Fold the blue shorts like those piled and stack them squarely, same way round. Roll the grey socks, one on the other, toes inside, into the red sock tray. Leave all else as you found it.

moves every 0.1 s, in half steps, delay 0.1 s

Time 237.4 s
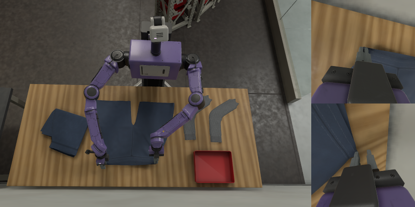C571 R424862260499588452498452412024e410797367 L513855267501581441400500498003e573790354

R502452490492502498500
R503446495497506497504
R504446509509516490500
R506444524520522484506
R508444543530528481500
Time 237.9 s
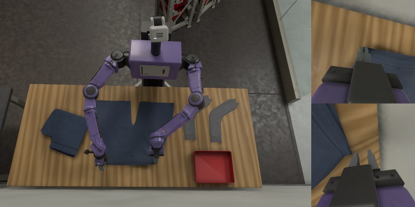C571 R425852259499587451493452413031e410793368 L513855267501581441400500498003e573790354

R508440558534530480503
R511440573534532478500
R513440581534532478503e477468519
R515444590534532478500
R516448593536530478503
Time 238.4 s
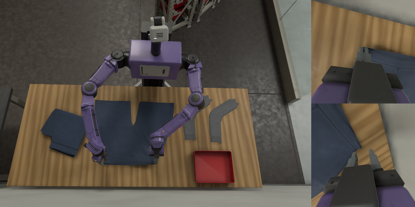C571 R427840272505596471468474409037e407786370 L513855267501581441400500498003e573790354

R518456593536530480500
R518464591533530482500
R523472588526530488500
R528478585519532497500e467478535
R539482584514532501500e468478537
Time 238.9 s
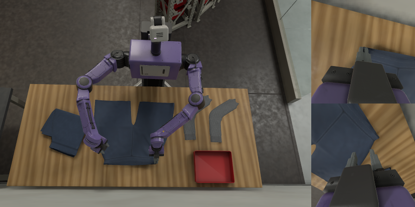C571 R431832290513599489447498415040e400780377 L513855267501581441400500498003e573790354

R547484584511532505504e473478534
R558486582511532507500
R566488584511530507504
R572490584509530506500
R576490583509528506500
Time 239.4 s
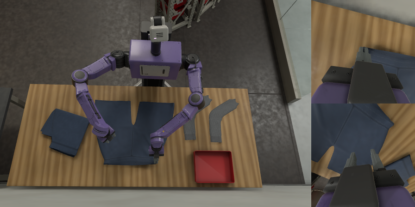C571 R441829306507600494429501429046e396775383 L513855267501581441400500498003e573790354

R577492579509526506500
R576494577509524506500e514468503
R575496572507524506500e515474500
R571496569507522506503
R568498564505520503500
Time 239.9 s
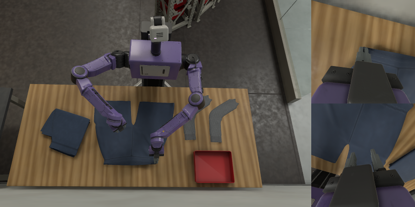C571 R457828322502600497417500444046e399768384 L513855267501581441400500498003e573790354

R560498558505516503500
R541500541504512501500
hold
R508500508
hold
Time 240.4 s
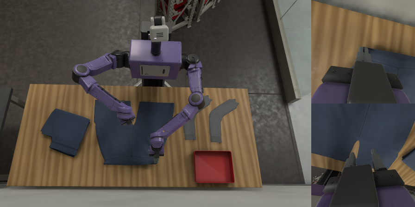C571 R466828331500600500412500452049e402765384 L513855267501581441400500498003e573790354

hold
hold
hold
hold
R516504510500502500500
R533506518500506498500
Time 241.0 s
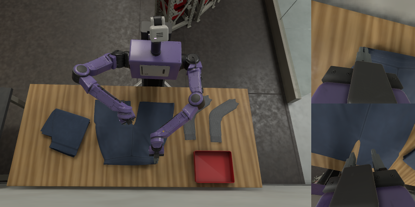C571 R467828331501600500412500452049e402764384 L512855267501581441400500498003e573790354

R550508529501510496500
R562510534501514496500e522492487
R570512540503516495500
R576516544503516495500
R582520545502518492500
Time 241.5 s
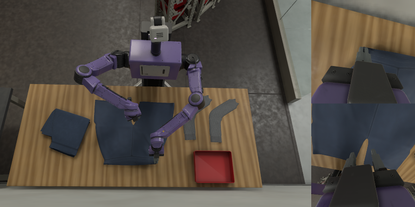C571 R479830338503600501408503460049e407762381 L513855267501581441400500498003e573790354

R585522548502518492500e541486477
R591524549502520492500e548488475
R593528550502520492497e554490472
R597532551502520492500e561490472
R597534551502520492500e564492473
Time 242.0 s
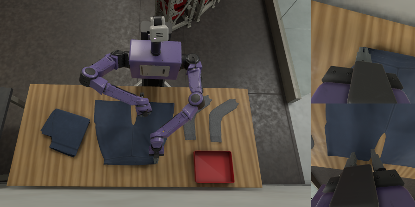C571 R497835347508600501404508473046e417759376 L513855267501581441400500498003e573790354

R599534551502522490500e568492474
R597536549502522490500e574494475
R596536546503522495500e584492478
R592538544502522499500e596492481
R588540543501520504500e607492485
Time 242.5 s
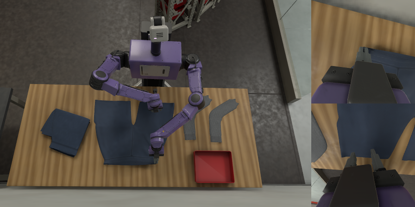C571 R517843357512599502401512489046e434757371 L512855267501581441400500498003e573790354

R585542540500520508500e612494491
R579544538500520510500e614498497
R574544535500520510500e609504502
R568542531500518510500e602510505
R563540528498516508500
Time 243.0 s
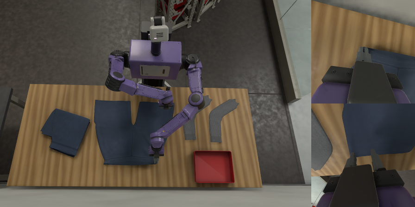C571 R533852365504600501400504503046e457757370 L513855267501581441400500498003e573790354

R556538524498514508500
R547532520499512506500
R532522514499508504500
hold
R505504503500502500500
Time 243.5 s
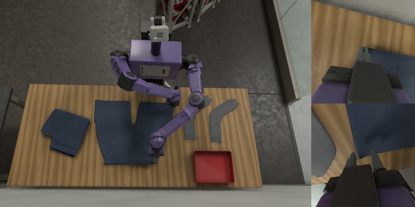C571 R541858369500600500401500510046e470759372 L513855267501581441400500498003e573790354

hold
hold
hold
R502504500
R502508500
R504512501
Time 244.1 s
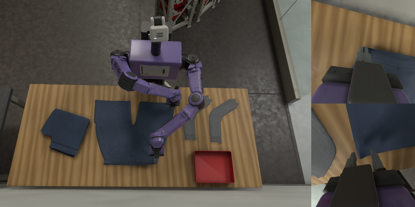C571 R542858369500600500401500511046e470760372 L513855267501581441400500498003e573790354

R504516501
R506518501
R505520503
R505520503
R507520504e510516494
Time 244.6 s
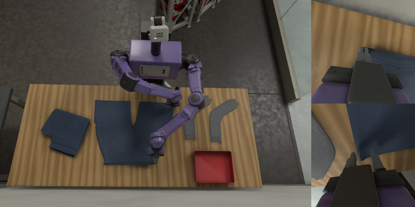C571 R543862369500600500401500511046e472761372 L513855267501581441400500498003e573790354

R508522502
R508522502
R506520501
R503518503
R503516503e505514495
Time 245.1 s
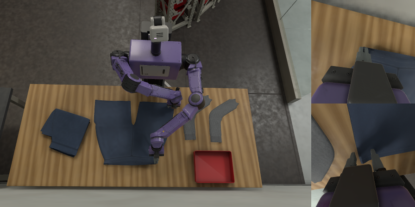C571 R544866369500600500401500511046e474764371 L513855267501581441400500498003e573790354

R503514503e502516492
Re500516492
R502504500
hold
hold
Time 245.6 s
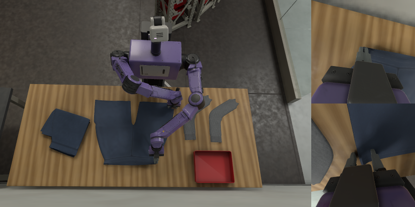C571 R544868370500600500401500511046e475767370 L513855267501581441400500498003e573790354

R498500501500500500494
R496502501500500500488
R492500500
R492502500500500500490
R489500501
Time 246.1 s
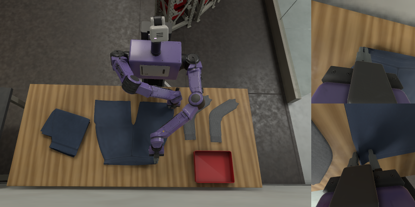C571 R543868370500600500401500511024e474766370 L513855267501581441400500498003e573790354

R491502502500500500497
R489500501
R492500500500500500493
R490500500
R491502502500500500495
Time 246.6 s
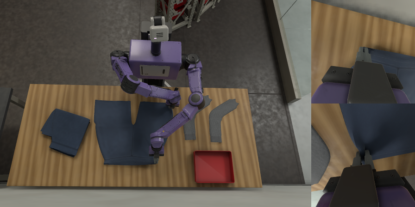C571 R542868370500600500401500511014e473765370 L513855267501581441400500498003e573790354

R491502502
R491502502500500500494
R491500502500500500494
R492500500500500500495
R494500500500500500495
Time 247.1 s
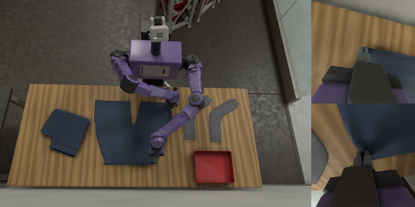C571 R540868370500600500401500510011e472764370 L513855267501581441400500498003e573790354

R496502501500500500495
hold
hold
R496490499500500498500 L498496500
R492478498 L496492499500502500500
R488464497499500496500 L494488500
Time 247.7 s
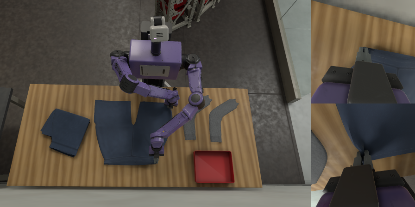C571 R539867370500600500401500510011e470763370 L513854267501581441400500498003e573790354

R486456497500500494500e463478501 L494488500
R484450496500500494500e454476501 L492486500500502500500
R480448497500500494500 L492486500
R476446496500500494500 L490484500500502500500
R472444495500500492500 L491484502
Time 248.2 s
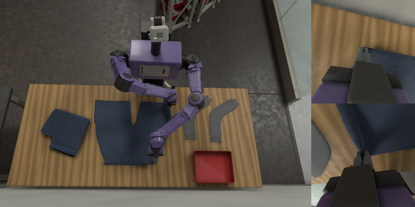C571 R536858370505600499401505510011e461758371 L511852267500581441400500500003e572789354

R470444497500500492500 L491484502498504500500
R466444496500500492500e432476508 L489484501
R462444497500500492500e427478511 L490484500500504500500
R458444494500500490500e421482511 L488484499
R454444495499500489500e418482517 L488486499500502500500
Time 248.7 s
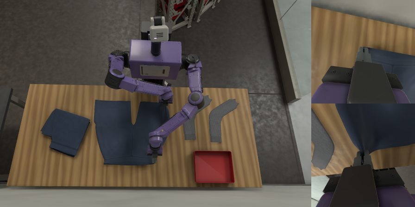C571 R529846369511599499401511510011e447752373 L509849267499581441400500502003e571788354

R450444494499500489500e413486519 L487486501500502500500
R446446495499500489500e412490523 L487484503500504500500
R442448494500500492500e409494527 L487484503
R440450493500500492500e408500531 L487486503500504500500
R440450493500500492500e409504533 L489488501
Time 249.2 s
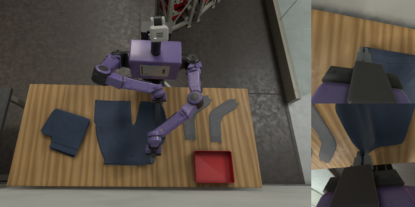C571 R519835367519598498402519510011e429750378 L506846268497581441400500504003e570787355

R437454495500500492500e409510535 L489488501
R437456495498500491500 L489488503500502500500
R439462495500500492500 L489490503500504500500
R439464495500500492500 L491492504
R444468494500500492500 L491492504
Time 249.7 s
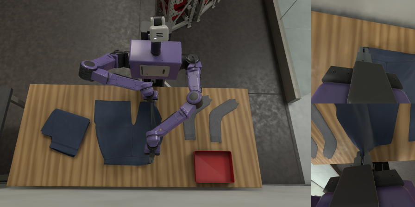C571 R506826366526597497404526510010e411753386 L504843268496581441400500506003e569786355

R446472495500500494500 L491492502500502500500
R450476496499500496500e442526533 L491494504
R455480497499502496500 L493494502
R470486497
hold
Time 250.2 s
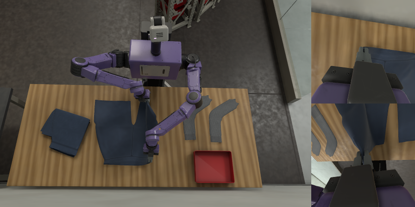C571 R495821365531595496405531510010e399758393 L502842269496581441400500507003e568785355

hold
hold
hold
hold
hold
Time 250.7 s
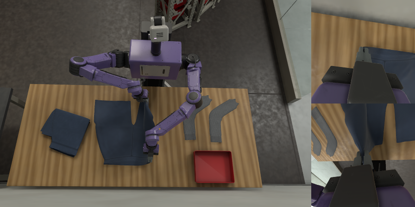C571 R494820365531595496405531510010e398758393 L502842269496581441400500507003e568785355

hold
hold
hold
hold
hold
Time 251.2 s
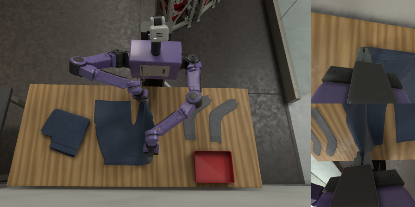C571 R494820365531595496405531510010e398758393 L502842269496581441400500507003e568785355

hold
hold
hold
hold
hold
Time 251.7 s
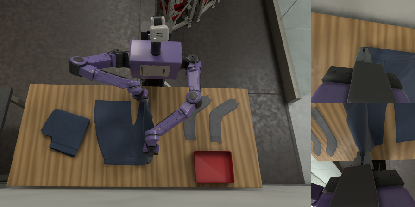C571 R494820365531595496405531510010e398758393 L502842269496581441400500507003e568785355

hold
hold
hold
hold
hold
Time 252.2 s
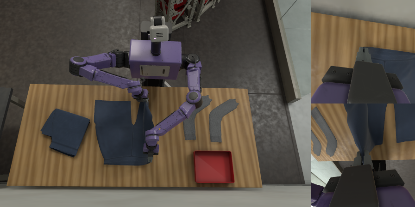C571 R494820365531595496405531510010e398758393 L502842269496581441400500507003e568785355

hold
hold
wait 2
R502500500500498500500 L502500500 B500500499
L504500501 B500500498
L506500500 B500500496
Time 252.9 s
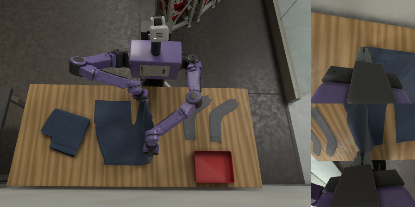C571 R494820365531595496405531510010e398758393 L502842269496581441400500507003e568785355

R502498500 L506498500 B500500494
R504498501 L508498500e509506498 B500500492
R506498500500498500500 L512498501500498500500 B500500491
R509500498 L518500500 B500500490
R513500497500496500500 L525500498500496500500 B500500488
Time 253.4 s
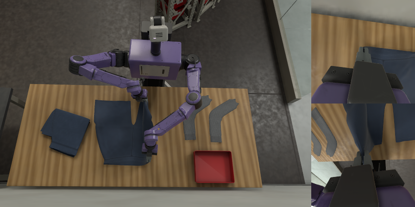C571 R493820365531595496406531512010e398758396 L500842269495581441400500509003e568785353

R515500498500494500500 L531500499500494500500 B500500487
R515500498500494500500 L533500498500494500500 B500500485
R517500498500494500500 L537500499500494500500 B500500484
R519498497500494500500 L542500498500494500500 B500500483
R521498497500492500500 L548500498500492500500 B500500482
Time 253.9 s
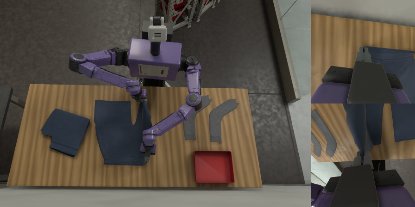C571 R492820366531595496406531513010e398757399 L497842269494581441401500511003e567784350

R524500496500492500500 L552500497500492500500e537496501 B500500480
R524500496500492500500 L554500497500490500500e541498502 B500500479
R526500496500490500500 L556498498500490498500 B500500479
R528498495500490498500 L563498497500490498500 B500500478
R531500493500488498500 L567498496500490500500 B500500477
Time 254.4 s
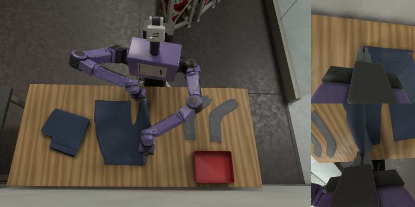C571 R491820366530595496406531514010e399756403 L494842269493581441401500512003e568783346

R531500493500490500500e521502472 L569500497500490500500 B500500476
R532500494498488500500 L571500497500488500500 B500500476
R532500494498488500500 L573500496500488500500e552498505 B500500476
R534498494498488500500 L575500496500488500500 B500500475
R534498494500488500500 L575500496500488500500 B500500475
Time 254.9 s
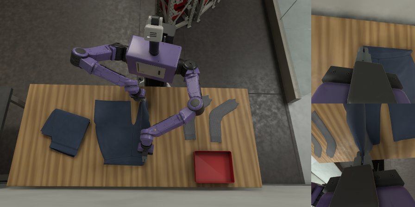C571 R490820366531595495406531515010e400756407 L493842269492581441401500513003e570781341

R535498492500488500500 L575500496500488498500 B500500474
R535500492500488500500 L578500495500488498500 B500500475
R537500493500488500500 L580500495500486500500e555498510 B500500475
R537500493500488500500 L580500495500486500500e557500510 B500500475
R537500493500488500500 L580500495500486500500e557502510 B500500475
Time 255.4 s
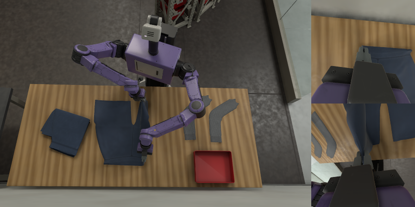C571 R490820366530595495406531515010e402755412 L492842270492581441401500513003e571780337

R535500492500486500500 L578498495500488500500e557498512 B500500475
R534500494500486498500 L578500495500488500500e555500512 B500500476
R534498494500488498500 L578500495500488500500e556498514 B500500476
R534498494498488500500 L578500495500486498500e552502513 B500500477
R534498494498488500500 L576500494500488498500 B500500478
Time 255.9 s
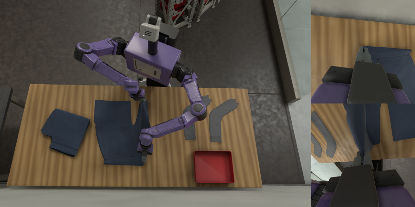C571 R490820366531595495406531515010e405756415 L493842269492581441401500513003e573780334

R534500494500488500500 L573500496500488498500 B500500479
R532500494500488500500 L571500495500488500500 B500500480
R531500493500490500500 L569500497500488500500 B500500481
R529500493500490500500 L565498496500488500500 B500500482
R528500495500490500500e516508477 L563500497502490500500 B500500483
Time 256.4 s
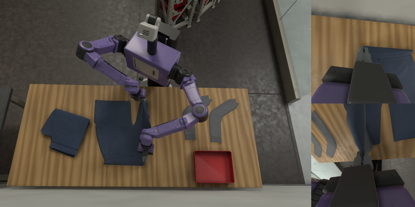C571 R491820366530595495406531515010e407756418 L494842269493581441401500512003e575780332

R526500494500490500500 L558500498502490500500 B500500485
R526500496498492500500 L554500497500492500500 B500500486
R524498496498492500500 L550500498500492500500 B500500488
R521498497500492500500 L546500497500492498500e534512511 B500500489
R519498497500492500500 L542500498 B500500490
